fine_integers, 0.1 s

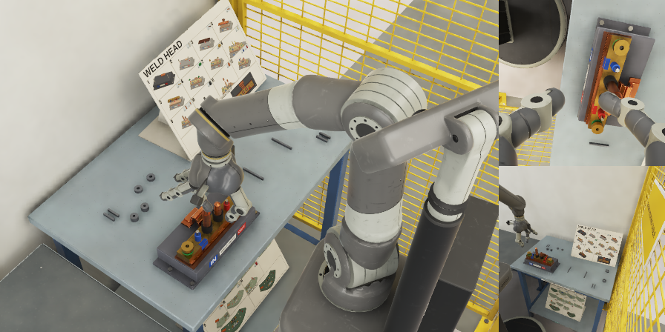R 395 -38 257, 1 0 -100, 100 -2 1, 35, tips 0 -30 176, 30 122 160, 0 28 178, -30 122 160. Camera -69 748 1446, 29 -59 -75, -89 -45 0
39508,-3789,25716,22400,21905,40,3471,0,-3009,17576,3034,12151,15985,0,2792,17826,-3034,12186,15957

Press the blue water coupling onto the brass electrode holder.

39361,-3839,25512,22427,21960,36,3573,0,-3110,17518,3034,12541,15599,0,2885,17769,-3034,12557,15597
